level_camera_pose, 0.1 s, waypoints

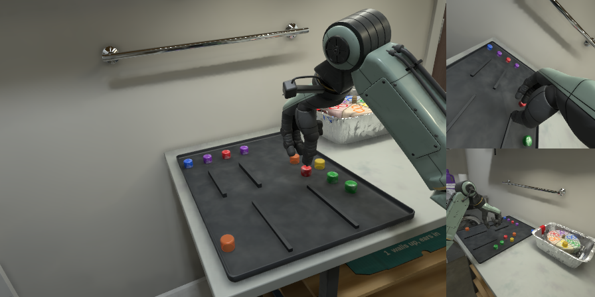R 139 278 553, 0 100 1, -23 0 97, 30, tips 20 32 149, 31 81 150, 8 81 150, -14 48 80. Camera 386, -4 41 91, 99 10 0
R535570388500600501477500597030t500500500i500500500m500500500r500500500

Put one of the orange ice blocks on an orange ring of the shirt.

R520572376500600500477500597029m500499500
